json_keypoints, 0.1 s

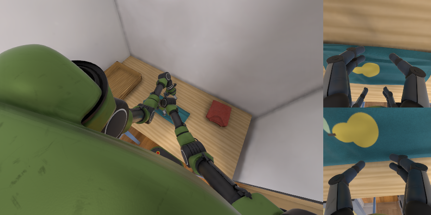R 419 263 57, 0 0 -100, -5 -100 0, 55, tips 0 -37 145, 12 35 146, -12 36 147. L 575 263 61, 0 0 -100, -6 -100 0, 55, tips 0 37 145, 12 -36 147, -12 -35 147. Base. Camera 87 37 918, 38 25 -89, 55 -84 0
{"right": {"points": [418.6, 263.4, 176.9, 420.7, 300.7, 56.9, 416.6, 225.7, 57.0], "thumb": [0.0, -36.7, 145.3], "index": [11.5, 35.3, 146.3], "middle": [-11.5, 35.7, 146.5]}, "left": {"points": [574.9, 262.6, 181.4, 573.2, 225.6, 61.3, 577.6, 300.2, 61.5], "thumb": [0.0, 36.5, 145.3], "index": [11.5, -35.6, 146.5], "middle": [-11.5, -35.1, 146.6]}, "base": [0.0, 0.0, 0.000]}

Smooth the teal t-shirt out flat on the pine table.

{"right": {"points": [418.5, 263.1, 173.0, 420.2, 300.2, 52.9, 416.4, 225.1, 53.2], "thumb": [0.0, -37.2, 145.0], "index": [11.5, 35.5, 146.7], "middle": [-11.5, 35.8, 146.4]}, "left": {"points": [570.9, 260.3, 176.9, 569.2, 223.2, 56.8, 573.6, 298.0, 57.0], "thumb": [0.0, 36.3, 145.2], "index": [11.5, -35.7, 146.4], "middle": [-11.5, -35.7, 146.6]}, "base": [0.1, 0.0, 0.000]}
